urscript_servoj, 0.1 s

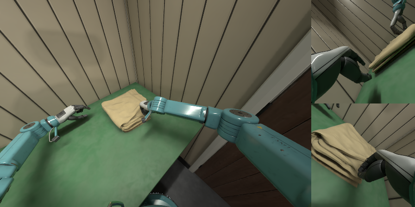R joints 71 9 -86 76 34 -48 46, 571 66 50, 12 7 -99, 82 56 14, 0, tips 16 42 123, 21 54 124, 4 56 125. L joints 27 45 -8 52 138 -59 -105, 566 424 74, 61 -43 -67, -50 45 -74, 21, tips 15 -22 125, 15 -71 125, 6 -44 74. Torso joints 306. Base. Head 0 45. Camera 150 0 563, 71 0 -71, 0 -100 0
servoj([1.2472, 0.1635, -1.5074, 1.3179, 0.5929, -0.8307, 0.8052]) # right
rq_move(255) # right
set_thumb([0.016, 0.042, 0.123]) # right
set_index([0.021, 0.054, 0.124]) # right
set_middle([0.004, 0.056, 0.125]) # right
servoj([0.4632, 0.7825, -0.1372, 0.9141, 2.4098, -1.0322, -1.8409]) # left
rq_move(199) # left
set_thumb([0.015, -0.022, 0.125]) # left
set_index([0.015, -0.071, 0.125]) # left
set_middle([0.006, -0.044, 0.074]) # left
set_torso([0.306])
set_base([0.000, 0.000, 0.0000])
set_head([-0.0022, 0.7859])

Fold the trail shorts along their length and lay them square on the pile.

servoj([1.2595, 0.1719, -1.4998, 1.3409, 0.6035, -0.8495, 0.8038]) # right
set_thumb([0.016, 0.044, 0.122]) # right
set_index([0.021, 0.053, 0.124]) # right
set_middle([0.004, 0.055, 0.125]) # right
servoj([0.4624, 0.7828, -0.1370, 0.9154, 2.4100, -1.0316, -1.8406]) # left
rq_move(198) # left
set_thumb([0.016, -0.022, 0.125]) # left
set_index([0.015, -0.072, 0.125]) # left
set_base([0.000, 0.000, 0.0001])
set_head([-0.0040, 0.7859])
